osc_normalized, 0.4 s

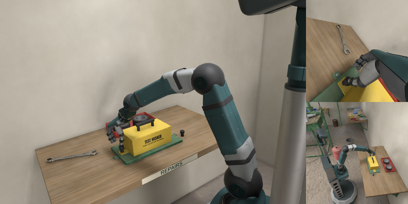R 628 -24 919, 0 0 -100, 100 -7 0, 37, tips 16 21 125, 24 72 125, 7 73 125. Base. Camera -68 630 1434, 55 -76 -34, -82 -56 -7

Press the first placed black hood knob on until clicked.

[0.005, 0.003, -0.087, 0.000, 0.000, 0.000, 0.23, 0.000, 0.000, 0.000, 0.000, 0.000, 0.000, 0.000, 0.000, 0.000, 0.000, 0.000, 0.000]
